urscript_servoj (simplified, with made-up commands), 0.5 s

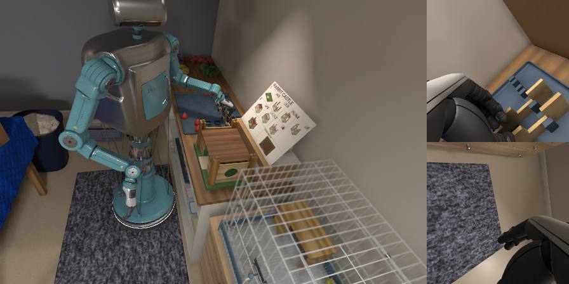R joints -22 22 -16 94 -15 -75 52, 156 -361 732, -53 -18 -83, 74 -57 -35, 96, tips 15 -12 123, 21 106 124, 4 106 125. L joints -12 31 12 98 8 -55 39, 375 502 876, 5 4 -100, -80 -60 -7, 15, tips 16 -32 124, 21 -61 125, 4 -63 125. Torso joints 450. Base. Camera 678 -838 1774, -20 73 -65, 91 38 15
right: servoj([-0.3757, 0.3884, -0.2851, 1.6391, -0.2630, -1.3167, 0.9162])
right: rq_move(0)
right: set_thumb([0.015, -0.012, 0.123])
right: set_index([0.021, 0.106, 0.124])
right: set_middle([0.004, 0.106, 0.125])
left: servoj([-0.2127, 0.5350, 0.2100, 1.7115, 0.1424, -0.9527, 0.6793])
left: rq_move(215)
left: set_thumb([0.016, -0.032, 0.124])
left: set_index([0.021, -0.061, 0.125])
left: set_middle([0.004, -0.063, 0.125])
set_torso([0.450])
set_base([0.000, 0.000, 0.0000])

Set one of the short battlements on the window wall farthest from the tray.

left: servoj([-0.1882, 0.4891, 0.1874, 1.6099, 0.0799, -0.8574, 0.6908])
left: rq_move(203)
left: set_thumb([0.015, -0.030, 0.124])
left: set_index([0.021, -0.064, 0.125])
left: set_middle([0.004, -0.064, 0.125])
set_base([0.000, 0.000, 0.0001])
